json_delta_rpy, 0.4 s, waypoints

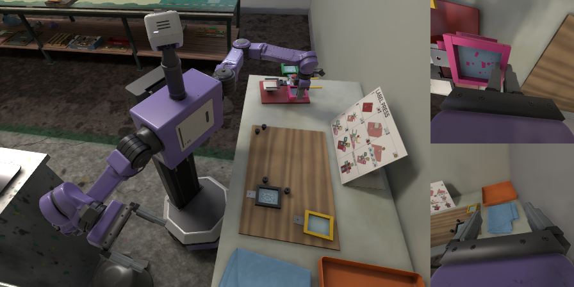R 400 -413 431, 87 34 -36, 37 -93 3, 94. L 286 607 122, 1 -2 -100, 61 -79 2, 12. Base. Camera 645 -428 986, -45 45 -77, 76 65 -5

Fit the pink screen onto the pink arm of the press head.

{"right": {"position": {"x": 0.0, "y": -0.6, "z": -0.2}}, "left": {"position": {"x": 0.4, "y": 0.6, "z": -6.6}, "rotation": {"roll": 0.2, "pitch": 0.0, "yaw": 0.1}, "grip": 0.00}}
